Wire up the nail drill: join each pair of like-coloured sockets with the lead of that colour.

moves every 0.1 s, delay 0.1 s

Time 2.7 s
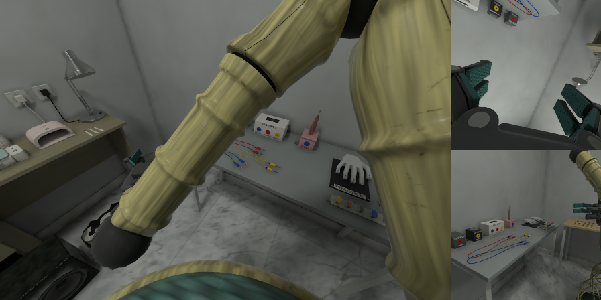C541 R456576337496507600400504495112e541492315

hold
Re503506505
Re507514513
Re510520518
Re510522519
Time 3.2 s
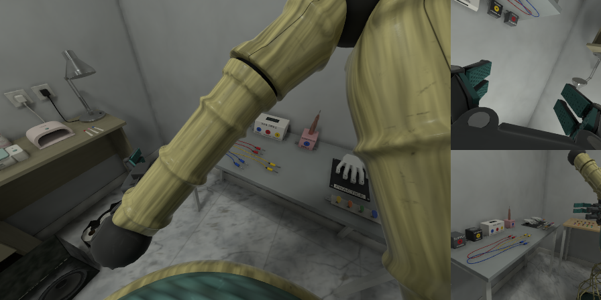C541 R456576337496507600400504495112e542495317

Re507517514
hold
hold
hold
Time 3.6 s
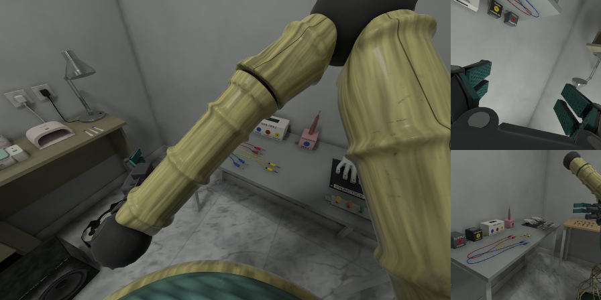C541 R456577337496507600400504496112e545502323

B502500504
B508500516
B515500533
R499501502 B522501548
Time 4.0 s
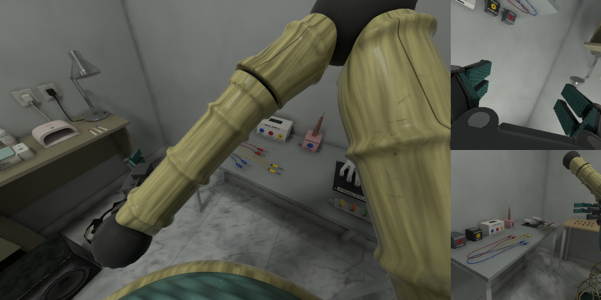C541 R456576337496507600400504495112e546502322

R498500501 B527501559
B530502565
B531502566
B529502561
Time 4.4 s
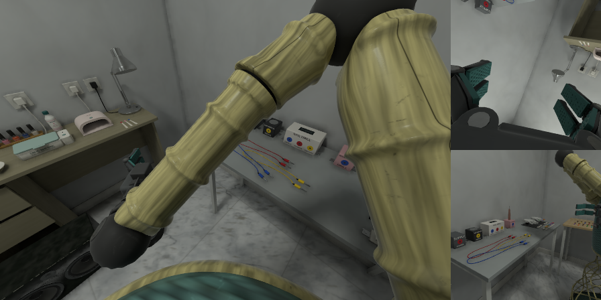C541 R456576337496507600400504496112e547502320

B524501551
B518501537
B511500522
R501500499
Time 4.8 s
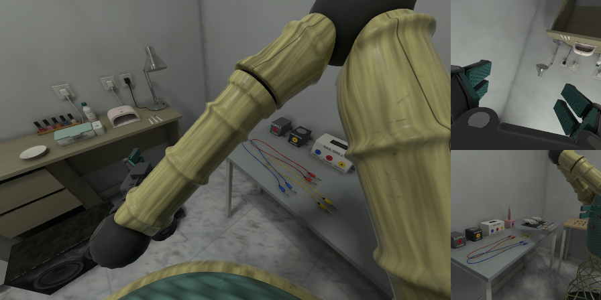C541 R456576337496507600400504496112e546502322

hold
hold
hold
R500500501
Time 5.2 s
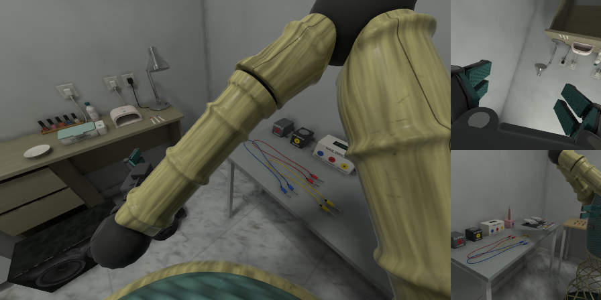C541 R456577337496507600400504496112e545502323

hold
hold
hold
hold
R500500500
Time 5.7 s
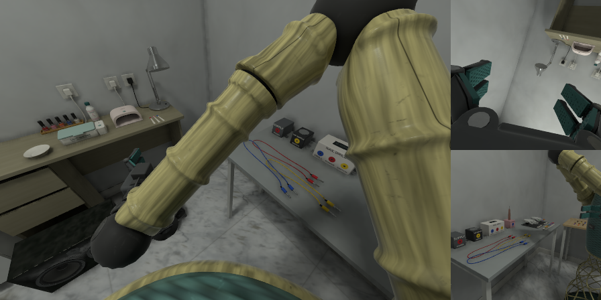C541 R456577337496507600400504496112e545502323

R499501502
R499503505499499500500
R499505509498498500500e506499500
R499506511498497501500e507498499
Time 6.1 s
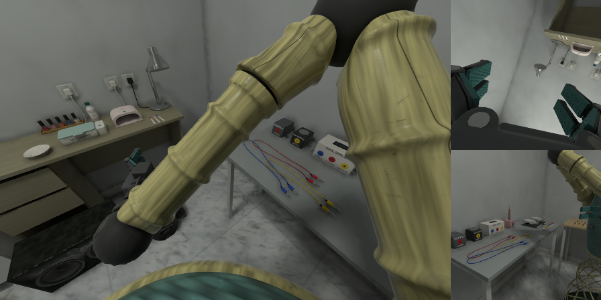C541 R456578339495508600400504495112e546502323

R497507513498497501500e507499500
R497509516497496501500e509499500
R498510519496495501500e512499499
R498511521496495501500e514499500
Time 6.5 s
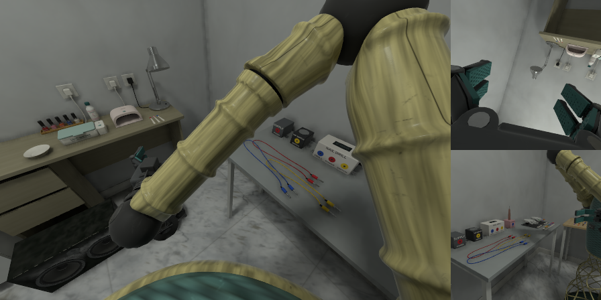C541 R455582346489512599401502488112e550502323

R499512523496494500500e515499500
R499514524495493500500e516498499
R501515526495493500500e518499499
R503516527495492500500e520500499
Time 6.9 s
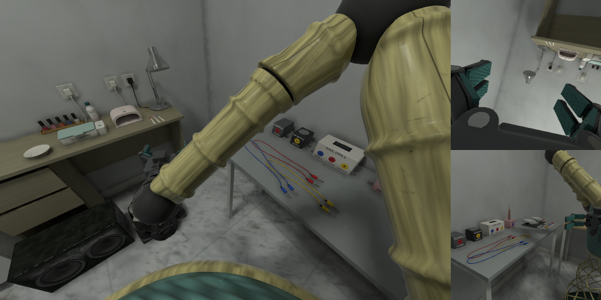C541 R454588357480518596402501479112e556501323

R504518528494492500500e521499499
R507519529493492499500e522499498
R509520528493491499500e523499497
R513521527493490499500e524499497
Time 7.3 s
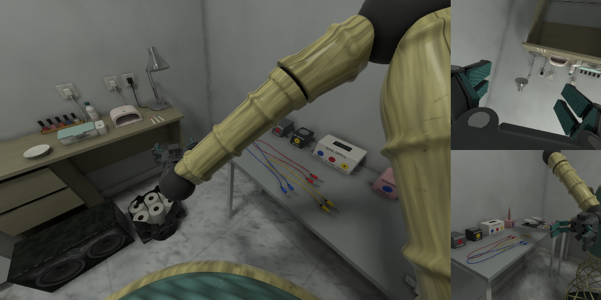C541 R456595368470526592405499469112e563501323

R516522527492490498500e525499496
R520524526491490497500e525499496
R524526524491490496500e525500495
R528526522491491496500e525500495
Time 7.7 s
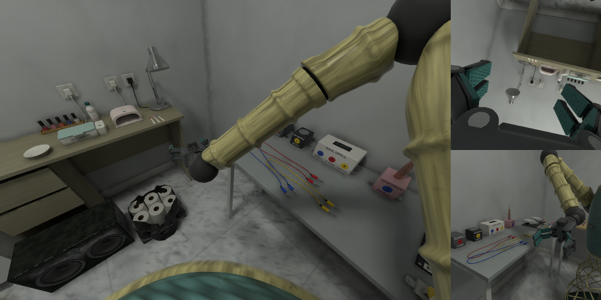C541 R465607382456539581412498453112e576501321

R531528518490491495500e525500494
R535528516489491495500e525499493
R540530513488491494500e525500493
R544530510488491494500e524499492
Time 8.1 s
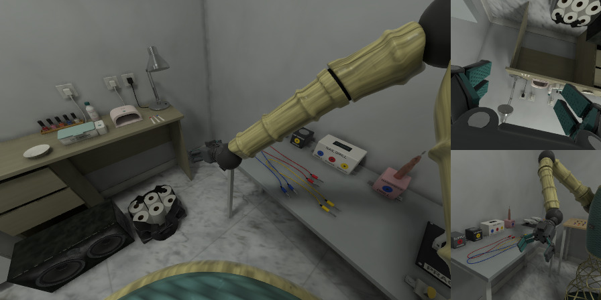C541 R481619389450554567419496442112e587502319

R548529508488492493500e520498491
R554526509489493491500e514493490
R559523510490493489500e507489489
R564519511490495488500e503487488
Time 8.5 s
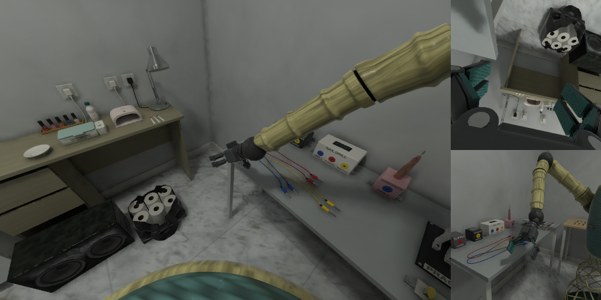C541 R504632393450570551426496433112e595501315

R568517508489496487500
R571513505488497487500
R572509502488498487500e500486489
R572506499489499487500e501488489
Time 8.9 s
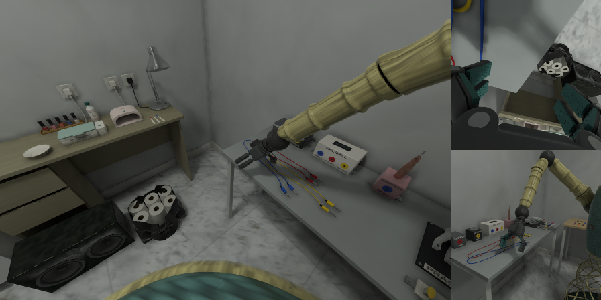C541 R535638395462585535429498430112e598496310

R572503496489500487500e499488489
R569501493489501488500e498489490
R566497492489502488500e497490492
R562495490490502489500e497490492
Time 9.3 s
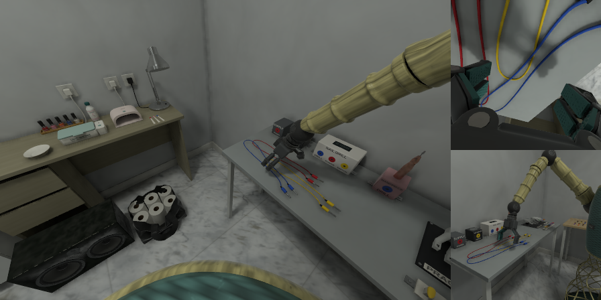C541 R566638392478595521428498430112e600492305

R558494489491502489500e497491493
R552493488491502490500e497493494
R546491489492502492500e497494495
R539492490493502493500e497495496
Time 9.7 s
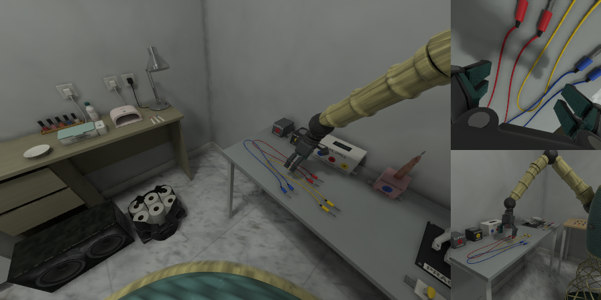C541 R588636388490599510426499432112e601490302

R533492491494502493500e497496497
R525493493495502494500e497496498
R518494495497502496500
R511496497498501498500
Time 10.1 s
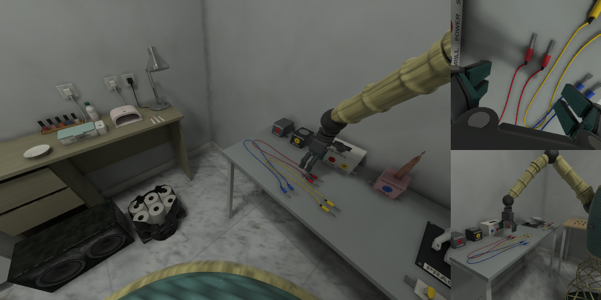C541 R602633384498600501424500435112e602488300

R505498498
hold
R500500500500500499500
hold
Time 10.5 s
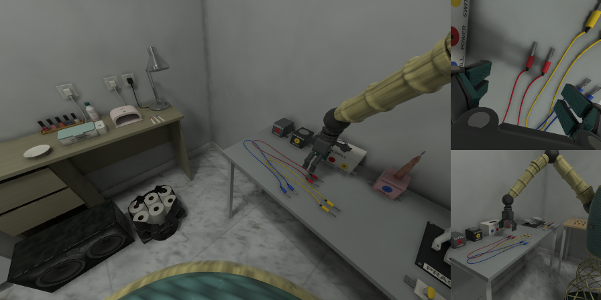C541 R604632383499600500424500435112e602488300

hold
R501506499500503500460
R503512498500507500460
R503515497500508500460
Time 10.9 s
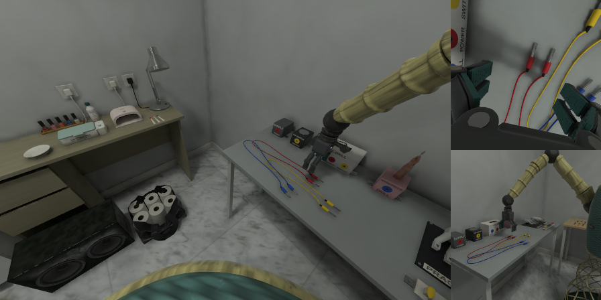C541 R605635383500600500421500439092e600489302

R503515497500508500460
R503514497500507500460
R503514497500507500471e501507506
R501514499500508500500
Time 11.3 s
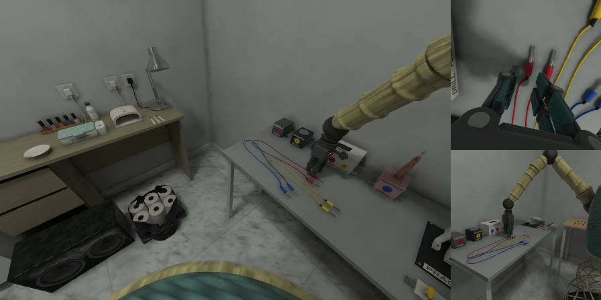C541 R607642381500600500414500448028e600492305

R500514500500507500500
R499511500500504500500
R500508500
R500504500
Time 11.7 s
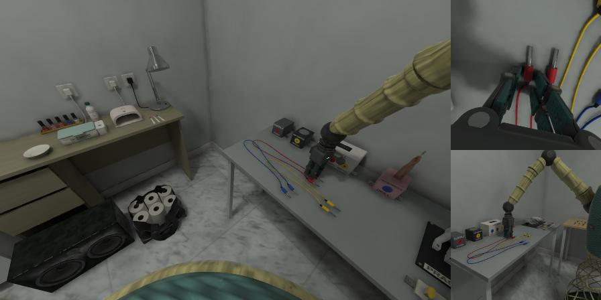C541 R607647381500600500411500454028e599494308

R500502500
hold
R500500499500500500472
hold
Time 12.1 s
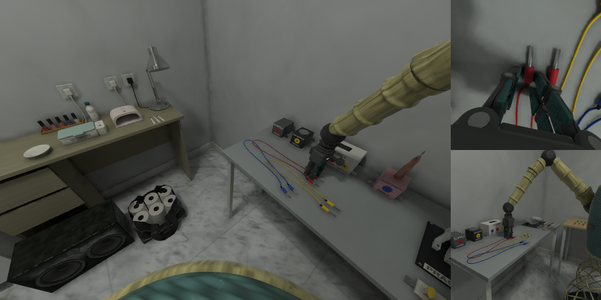C541 R607647381500600500411500454028e599495308

hold
hold
hold
hold
R499494501
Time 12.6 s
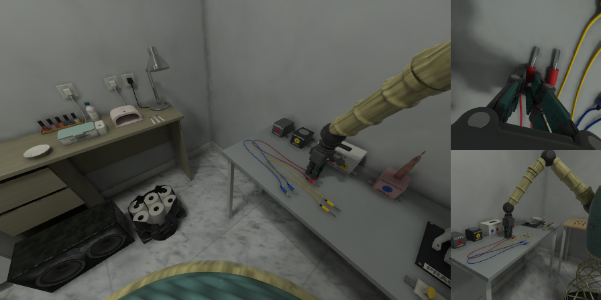C541 R607647381500600500411500454012e599495308

R496487504500498500500
R488479511501493500500
R480476518503487501500e504493492
R473477524507480504500
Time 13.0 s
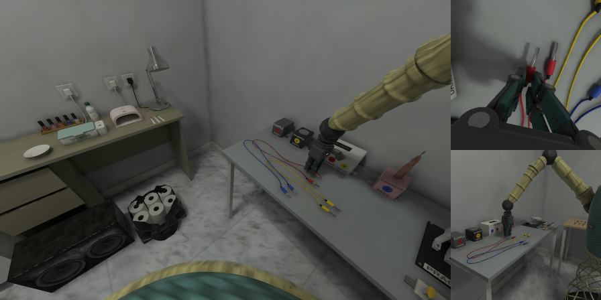C541 R603641385499600501415500448012e597492306

R470480528511475507500
R469483529515473508500
R469487529518472508500
R470490529520473507500e547522488
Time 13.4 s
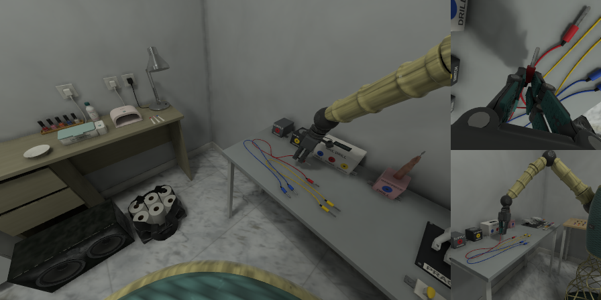C541 R590632397488598516440506420012e607493302

R472493529522474506500
R474496529523474504500
R475498530524474503500
R476501531524476501500
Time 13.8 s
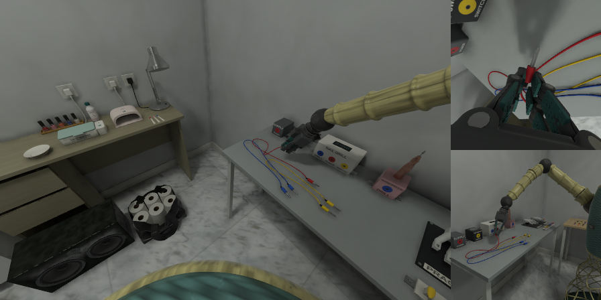C541 R578629410470588538474531408012e625503299

R479504531524477498500
R481506533521478494500
R483508534517478491500e511542518
R486512536514479488500e504542522
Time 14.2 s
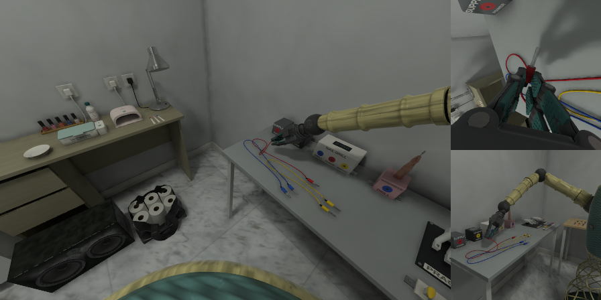C541 R569631424459576551508559419012e636520302

R490514538512480486500e499541523
R496514539510483488500e496541523
R501514538509486491500e496540520
R507512533506491494500e498536515
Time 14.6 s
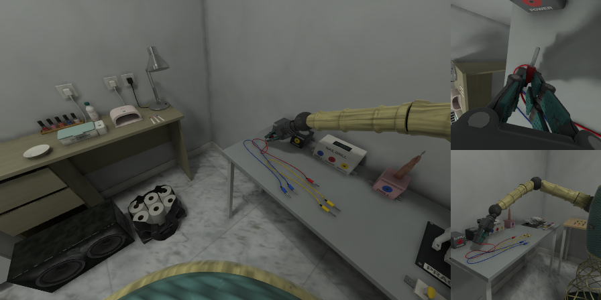C541 R566636440458575552540566437012e637538312

R511510526503496497500
R510507517
R507504509
R504501504
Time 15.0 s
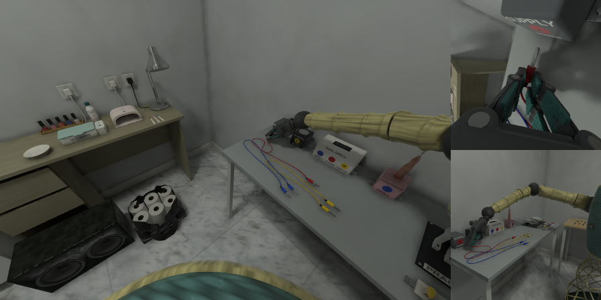C541 R570640450458574552546567442012e636552317

hold
hold
hold
hold
R500499502
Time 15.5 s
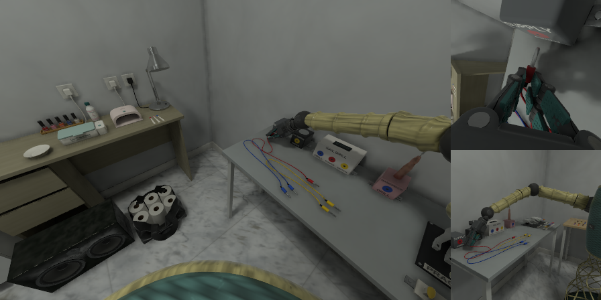C541 R571640451458574552546567442012e636552317

R501499504
R501499505
R501499505
R502498504
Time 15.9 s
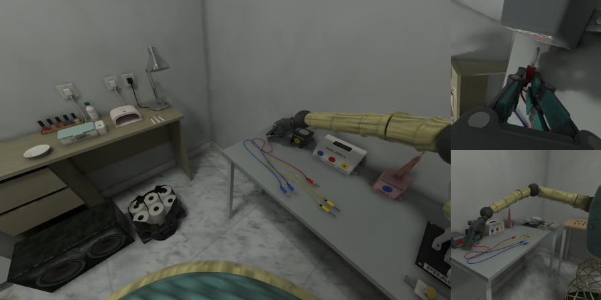C541 R572640452458574552547567442012e635553318

R504498504
R504499503
R504500503
R504500503
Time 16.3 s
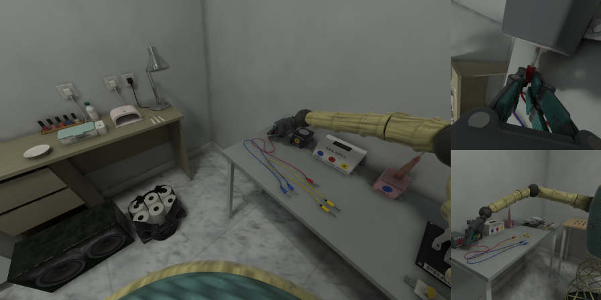C541 R573640454458574552546567442012e635555319

R503500503
R504500503
R504500503
R504500503
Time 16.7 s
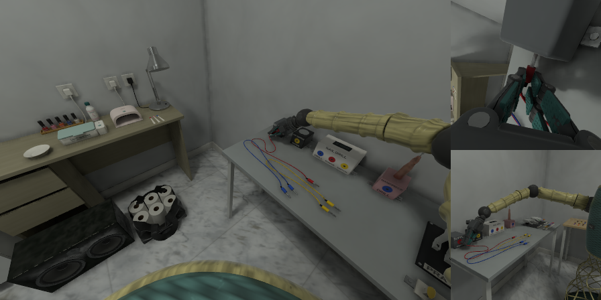C541 R575640456458574552547567442012e635556319

R504500503
R504500504
R505500504
R505500504
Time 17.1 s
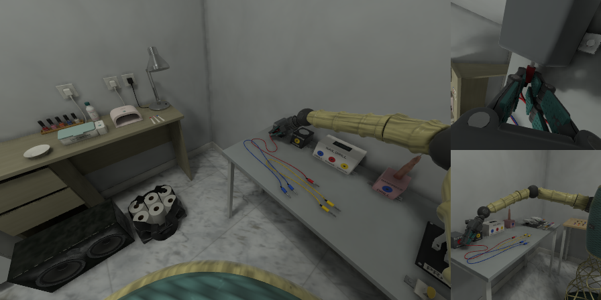C541 R577640457458574552547567442012e635557319

R505500504
R505500504
R506500505
R507500506
